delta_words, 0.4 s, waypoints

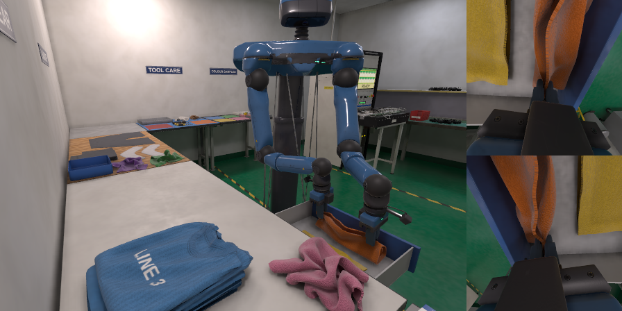R 374 539 894, 13 99 8, -83 15 -54, 8. L 490 539 718, 13 99 8, 83 -15 54, 8. Base. Camera 1278, 0 29 96, 100 1 0

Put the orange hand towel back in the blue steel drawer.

R left 20 down 25 near 14 tipaway 1 tipright 2 close 4 L left 20 down 25 near 13 tipaway 1 tipright 2 close 2 B500500500
